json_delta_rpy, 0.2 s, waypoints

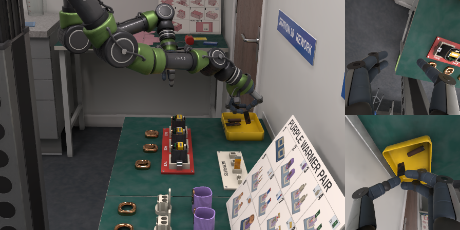R 661 113 103, 27 33 -91, -95 21 -21, 3, tips 0 -12 130, 12 13 132, -12 3 128. L 395 298 152, 4 -2 -100, 21 -98 3, 62, tips 0 40 146, 12 -39 147, -12 -38 147. Base. Camera 410 -1378 706, 0 92 -39, 100 1 1

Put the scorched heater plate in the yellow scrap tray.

{"right": {"position": {"x": 9.2, "y": 9.2, "z": -4.1}, "rotation": {"roll": 0.4, "pitch": 0.2, "yaw": 0.0}, "grip": 0.00, "thumb": {"thumb_x": 0.0, "thumb_y": 6.5, "thumb_z": -3.6}, "index": {"index_x": 0.0, "index_y": -10.5, "index_z": -5.5}, "middle": {"middle_x": 0.0, "middle_y": -0.7, "middle_z": -0.2}}, "left": {"position": {"x": -0.3, "y": -1.1, "z": 0.4}, "thumb": {"thumb_x": 0.0, "thumb_y": 0.2, "thumb_z": 0.0}, "index": {"index_x": 0.0, "index_y": 0.2, "index_z": 0.0}}, "base": {"forward": -0.4, "left": 0.0, "turn_left": 0.0}}
